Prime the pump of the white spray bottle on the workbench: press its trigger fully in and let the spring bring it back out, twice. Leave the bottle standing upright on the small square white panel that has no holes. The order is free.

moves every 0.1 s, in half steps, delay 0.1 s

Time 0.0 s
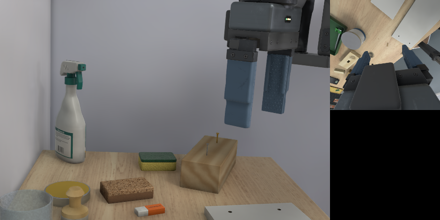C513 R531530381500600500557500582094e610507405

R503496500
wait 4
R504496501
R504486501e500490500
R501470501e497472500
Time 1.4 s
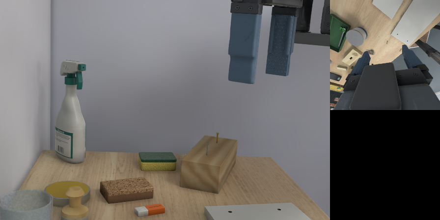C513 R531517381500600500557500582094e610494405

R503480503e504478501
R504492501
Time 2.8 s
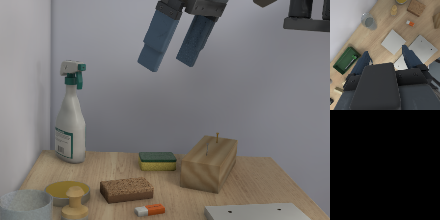C513 R501519406464591518549502587094e603503408

R440514589510490534500
R450514590510490534500e498576528
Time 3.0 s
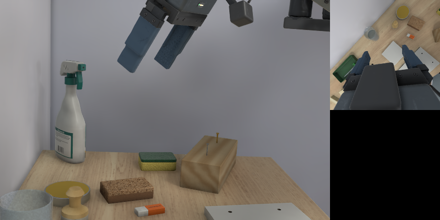C513 R493520415451585520545505589094e602511411

R455514592508488535500e503578532
R464516595507488534500e504582539
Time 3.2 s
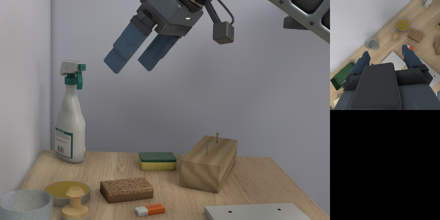C513 R487523425440577521541507591094e601519414

R473516597507488531500
R478512600507486531500
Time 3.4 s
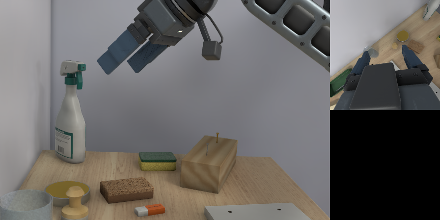C513 R482525435430569519535510593094e601528418

R480510601507484531500
R478506600508484529500
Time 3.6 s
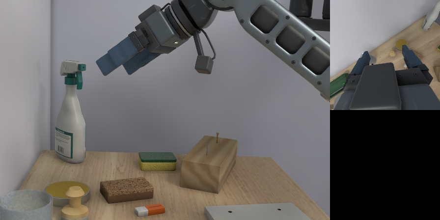C513 R479527449420557516527511596094e601543428

R478502600507482528500
R481496600509478525500e473570582
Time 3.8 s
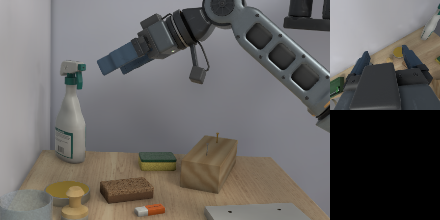C513 R477528457414550513521511597094e600547432

R483490598511476524500
R481486597512476519500
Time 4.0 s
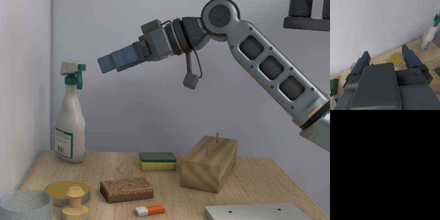C513 R474528468409541507512509599094e597555441

R483484598515474516500
R485484595516472512500e444526581
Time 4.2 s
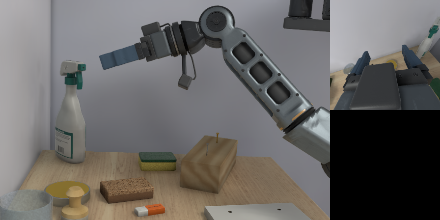C513 R472527479406534500502505600094e593561451

R490486597517470508500e436510572
R492488597519470504500e430498569
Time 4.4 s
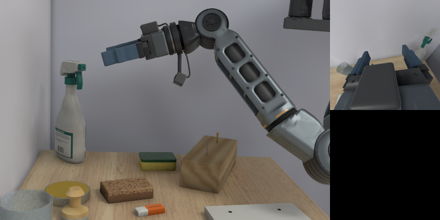C513 R470525492405530490489497599094e583564464

R494492598518472501500e426488568
R495494596518474498500e423480565
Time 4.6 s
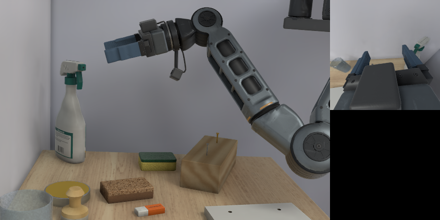C513 R469525501406530484480491598094e579564468

R497496598520474496500e421472568
R500500600520474494500e421466574
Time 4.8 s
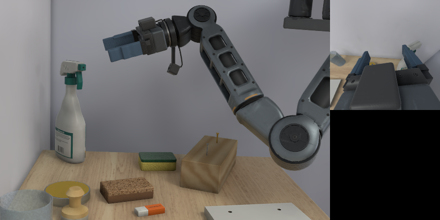C513 R468525511408532476470484594094e571562475

R500502600519474491500e425462581
R499504595518476489500e432458585
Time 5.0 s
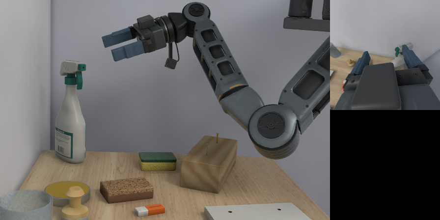C513 R468525523412536470460478589094e562558483

R498506591518476487500e441456587
R496512581519476482500e450456587
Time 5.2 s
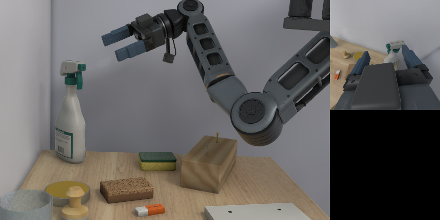C513 R468526533417542464451473583094e555554493

R491516568518478481500
R483522545513482480500
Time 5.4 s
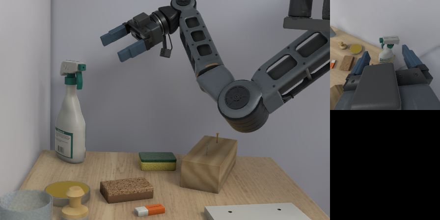C513 R467528543423550460441471576094e549549503

R478526523509488481500
R488516508505496488500
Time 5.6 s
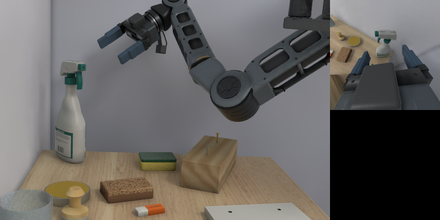C513 R464532549432559457432473568094e545544512

hold
hold
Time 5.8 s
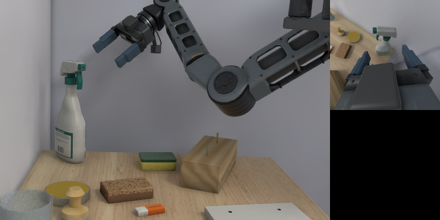C513 R463533549435562457431474567094e545544512

hold
hold
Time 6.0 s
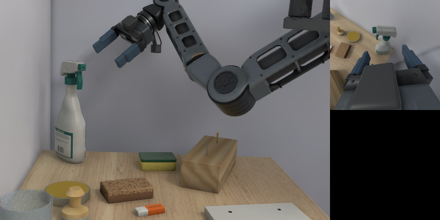C513 R463533549434562457431474568094e545544512

hold
R501494499
R503492497
hold
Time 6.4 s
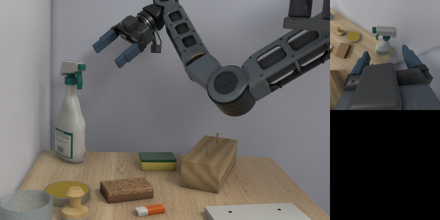C513 R463533549434562457431474568094e545544512

hold
hold
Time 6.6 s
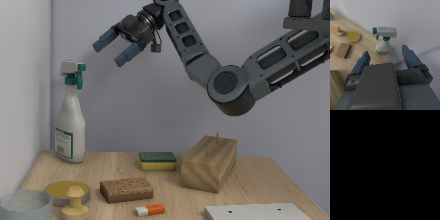C513 R463533549434562457431474568094e545544512

R477522490
R451546479
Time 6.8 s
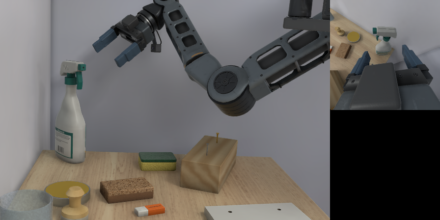C513 R463533549434562457431474568094e545544512

R438558470e504504481
R438556464499502501500e501502479
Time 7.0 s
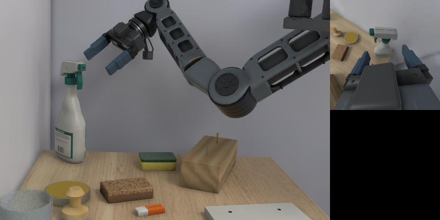C513 R456540546435562457431474568094e545544511

R445550465
R456540471
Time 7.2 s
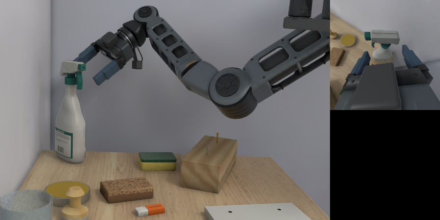C513 R449546542434562457431475568094e545544509

R466530474
R475522480
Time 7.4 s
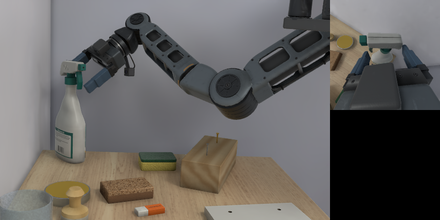C513 R444551539434562457432475568094e545545508

R487510491
hold
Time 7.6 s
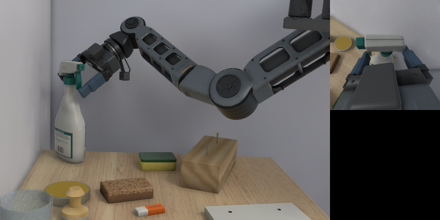C513 R442553537434561457432474569094e545545507

hold
hold
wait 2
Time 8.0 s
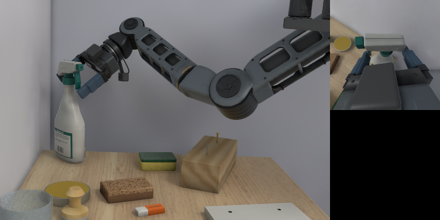C513 R441553537434562457432474569094e545545507

R504496501
hold
R503496503
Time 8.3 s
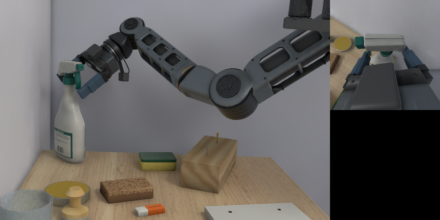C513 R442553537434562457432474569094e545545507

hold
R503496500
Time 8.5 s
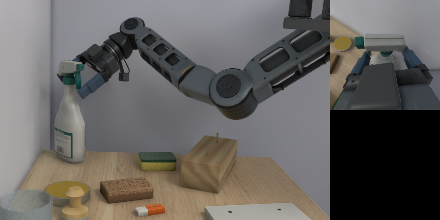C513 R442553538434562457432474569094e545545507

hold
R503496500500500500469
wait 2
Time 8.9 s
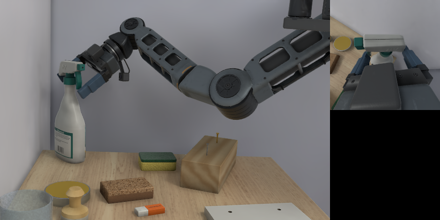C513 R442553538434562457432475569094e545545507

hold
hold
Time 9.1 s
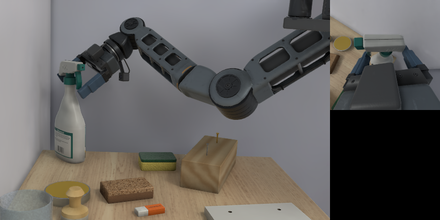C513 R442553538434561457432474569090e545545507

hold
hold
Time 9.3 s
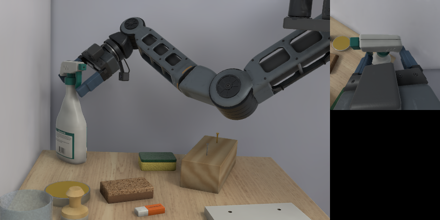C513 R442553538433561458432473568076e545545507

hold
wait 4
R504474496
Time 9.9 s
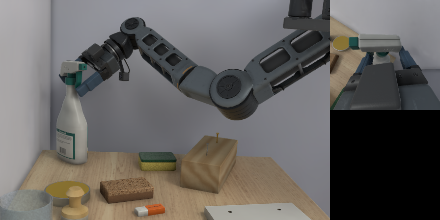C513 R442553538433561458432473568075e545545507

R507450493
R511420483499504501500e485480481
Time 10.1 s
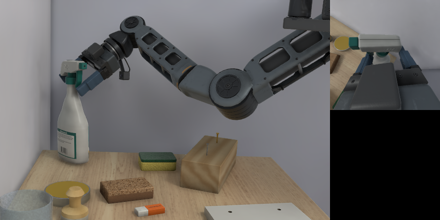C513 R442551537435563457432475568075e545545507

R521408468500510503500e493490463
R535420445500514503500e509510446
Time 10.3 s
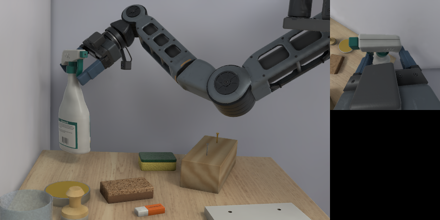C513 R443543535434563459433475570075e543543506

R545442430500516503500e526526437
R551464416499518504500e543540430
